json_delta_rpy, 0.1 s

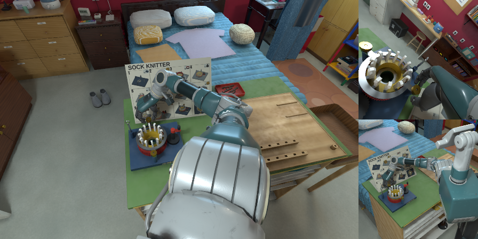R 400 -536 98, 1 -1 -100, 77 64 0, 31, tips 15 23 125, 24 69 125, 6 69 125, -10 41 60, -22 40 55. Base. Head -70 50. Camera 77 -79 741, 22 -60 -77, -94 -34 0

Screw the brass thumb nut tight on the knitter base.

{"arm": {"position": {"x": 0.4, "y": -0.4, "z": -0.8}, "rotation": {"roll": -0.1, "pitch": -0.1, "yaw": 11.2}, "grip": 0.31, "ring": {"ring_x": 0.0, "ring_y": -0.2, "ring_z": 0.9}, "little": {"little_x": 0.3, "little_y": -0.6, "little_z": 1.7}}}
